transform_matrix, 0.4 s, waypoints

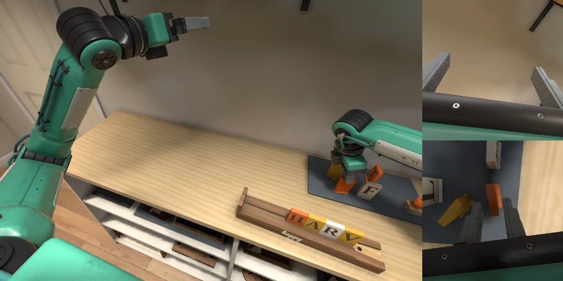R 661 -245 90, 7 -34 -94, -98 -22 1, 27. L 577 260 493, 93 -35 -7, -31 -89 32, 110. Base. Camera 135 31 592, 70 27 -66, 35 -94 0
right matrix: 0.211 -0.975 0.067 0.661 -0.913 -0.221 -0.342 -0.245 0.348 0.010 -0.937 0.090; gripper: 0.027
left matrix: 0.177 -0.309 0.934 0.577 0.278 -0.895 -0.349 0.260 0.944 0.322 -0.072 0.493; gripper: 0.110
base: 0.000 0.000 0.000

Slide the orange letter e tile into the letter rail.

right matrix: 0.211 -0.975 0.069 0.664 -0.913 -0.222 -0.341 -0.258 0.348 0.009 -0.937 0.053
left matrix: 0.176 -0.310 0.934 0.577 0.278 -0.895 -0.349 0.260 0.944 0.321 -0.071 0.494
